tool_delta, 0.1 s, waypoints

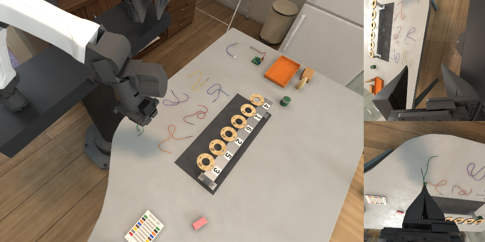R -111 532 331, 18 98 -5, 55 -6 83, 0. L -88 459 719, 19 82 -54, -83 43 35, 75. Camera 1439, 6 85 52, 100 -7 0

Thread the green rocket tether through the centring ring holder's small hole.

R500500497500499496500
